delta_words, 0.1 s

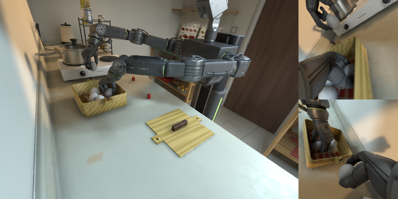R -297 275 774, 0 100 1, -32 1 -95, 38, tips 13 13 105, 20 62 105, 5 63 106, -8 33 49, -18 33 45. L -190 373 664, 0 100 0, 92 0 -38, 35, tips 13 -12 105, 20 -61 105, 6 -60 105, -9 -36 47, -18 -35 43. Base. Camera 403, 4 52 86, 100 -7 0

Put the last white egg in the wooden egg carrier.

R right 3 up 5 near 4 tipaway 0 close 15t501520496i499490498m499489497r500501499l500501499 L right 0 close 15t501480496i499510498m500509497r500501500l500500500 B500500500
